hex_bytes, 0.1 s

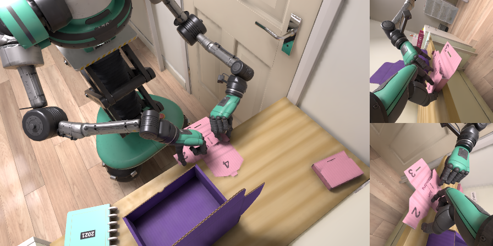R -36 773 380, 15 92 -37, 86 7 51, 42, tips 15 8 124, 15 86 125, 6 44 74, -10 40 66, -22 39 60. L 66 769 454, 14 79 -59, 84 22 50, 9, tips 15 -30 124, 15 -64 126, 6 -44 74, -10 -40 66, -22 -39 59. Base. Camera 792, -7 83 55, 100 9 0

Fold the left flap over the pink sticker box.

8008008008008008009898008008008008008008008008008008008008008008008008008007F380A808E8C800800800800800800800800800800800800800800800800800800
